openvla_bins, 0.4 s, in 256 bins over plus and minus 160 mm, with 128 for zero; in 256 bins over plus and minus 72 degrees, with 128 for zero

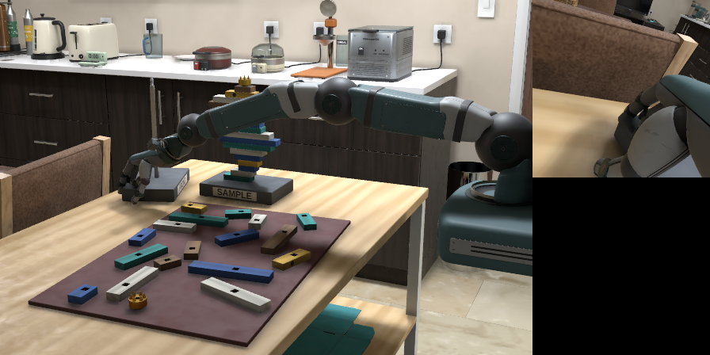R -330 40 1702, -40 91 7, -63 -33 70, 31, tips 15 18 124, 16 84 125, 6 43 74. Base. Camera 526, -1 -96 -27

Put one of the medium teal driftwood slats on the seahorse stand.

140 129 122 131 125 123 31 128 128 128 128 123 127 128 128 128 128 128 128
